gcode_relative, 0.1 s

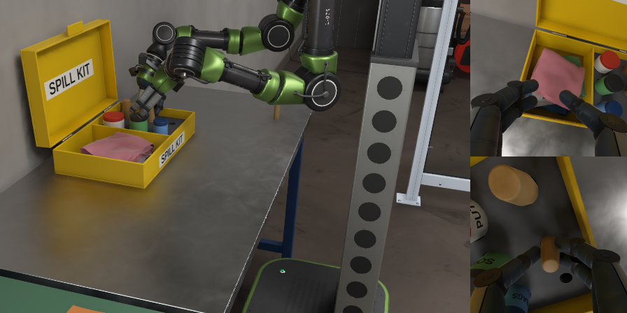R 583 48 74, 1 0 -100, -31 -95 0, 16, tips 0 -17 145, 12 16 147, -12 16 146. L 485 326 201, 64 0 -77, 11 -99 10, 26, tips 0 22 145, 12 -21 147, -12 -21 146. Base. Camera -96 1570 713, 23 -87 -43, -96 -27 4

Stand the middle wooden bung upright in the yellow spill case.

T1 G91 G1 X0.0 Y0.0 Z0.0 A0.0 B0.0 C0.0 S20.3
T1 M100 (thumb) 0.0 -1.5 0.2
T1 M100 (index) 0.0 1.8 0.2
T1 M100 (middle) 0.0 1.3 0.2
T2 G91 G1 X0.0 Y0.0 Z0.0 A0.0 B0.0 C0.0 S26.8
